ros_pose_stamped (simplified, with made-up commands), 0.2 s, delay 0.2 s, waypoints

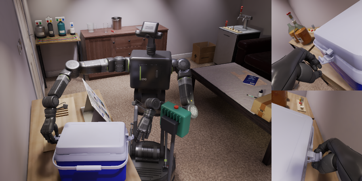R 578 -503 939, 3 25 -97, 99 -14 0, 7, tips 14 36 125, 24 60 126, 7 57 125, -10 40 66, -22 40 59. L 524 -46 941, 14 -25 -96, -98 13 -17, 3, tips 15 -37 125, 23 -54 125, 6 -57 125, -10 -40 66, -21 -39 59. Base. Camera 1511 43 1817, -87 -9 -49, -10 99 0
right_pose: {position: {x: 0.5775, y: -0.5029, z: 0.9394}, orientation: {x: -0.749, y: -0.650, z: -0.096, w: 0.086}}
right_gripper: {position: 0.0074}
right_thumb: {thumb_x: 0.0138, thumb_y: 0.0358, thumb_z: 0.1249}
right_index: {index_x: 0.0239, index_y: 0.0598, index_z: 0.1262}
right_middle: {middle_x: 0.0067, middle_y: 0.0567, middle_z: 0.1251}
right_ring: {ring_x: -0.0099, ring_y: 0.0401, ring_z: 0.0662}
right_little: {little_x: -0.0216, little_y: 0.0395, little_z: 0.0591}
left_pose: {position: {x: 0.5239, y: -0.0462, z: 0.9415}, orientation: {x: 0.646, y: -0.750, z: 0.141, w: 0.029}}
left_gripper: {position: 0.0034}
left_thumb: {thumb_x: 0.0147, thumb_y: -0.0370, thumb_z: 0.1245}
left_index: {index_x: 0.0230, index_y: -0.0540, index_z: 0.1248}
left_middle: {middle_x: 0.0060, middle_y: -0.0567, middle_z: 0.1252}
left_ring: {ring_x: -0.0103, ring_y: -0.0398, ring_z: 0.0659}
left_little: {little_x: -0.0211, little_y: -0.0390, little_z: 0.0593}
base: {forward: 0.0000, left: 0.0000, turn_left: 0.000}

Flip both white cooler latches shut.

right_pose: {position: {x: 0.5783, y: -0.5020, z: 0.9653}, orientation: {x: -0.749, y: -0.649, z: -0.098, w: 0.086}}
right_gripper: {position: 0.0016}
right_thumb: {thumb_x: 0.0149, thumb_y: 0.0374, thumb_z: 0.1246}
right_index: {index_x: 0.0234, index_y: 0.0533, index_z: 0.1241}
right_middle: {middle_x: 0.0069, middle_y: 0.0567, middle_z: 0.1255}
right_ring: {ring_x: -0.0098, ring_y: 0.0406, ring_z: 0.0659}
right_little: {little_x: -0.0211, little_y: 0.0390, little_z: 0.0590}
left_pose: {position: {x: 0.5236, y: -0.0497, z: 0.9670}, orientation: {x: 0.643, y: -0.752, z: 0.140, w: 0.030}}
left_gripper: {position: 0.0064}
left_thumb: {thumb_x: 0.0146, thumb_y: -0.0371, thumb_z: 0.1245}
left_index: {index_x: 0.0257, index_y: -0.0620, index_z: 0.1265}
left_middle: {middle_x: 0.0060, middle_y: -0.0567, middle_z: 0.1254}
left_ring: {ring_x: -0.0097, ring_y: -0.0399, ring_z: 0.0657}
left_little: {little_x: -0.0211, little_y: -0.0388, little_z: 0.0594}
